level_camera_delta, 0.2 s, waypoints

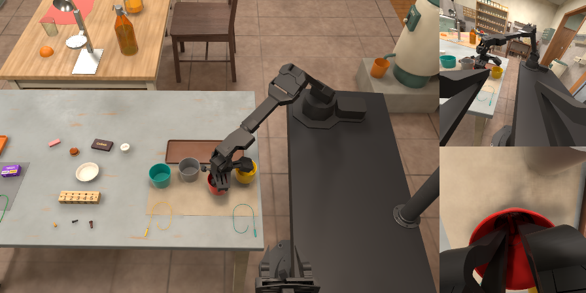R -23 1100 667, -14 99 1, -16 -3 99, 12. L 152 873 331, 0 11 99, 100 -2 0, 66. Camera 1127, -1 79 61, 100 1 0

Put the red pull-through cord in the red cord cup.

R501500501500500500500 L500500500
